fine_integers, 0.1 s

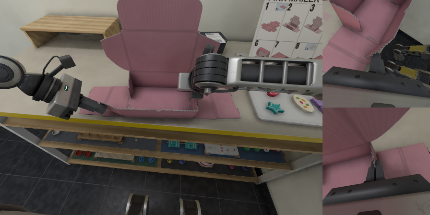R 485 -69 45, 63 2 -78, 3 -100 0, 2. L 357 214 53, 22 -60 -77, -94 -35 0, 0. Base. Head 5 50. Camera 116 7 367, 64 6 -76, 9 -100 0
48489,-6921,4530,-29494,-369,-10496,210,35669,21441,5319,21661,-15001,7831,0,0,0,0,877,8722

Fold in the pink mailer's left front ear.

48479,-6847,3746,-29558,-503,-10315,0,37104,21169,5516,21067,-15590,7689,0,17,1,0,903,8696
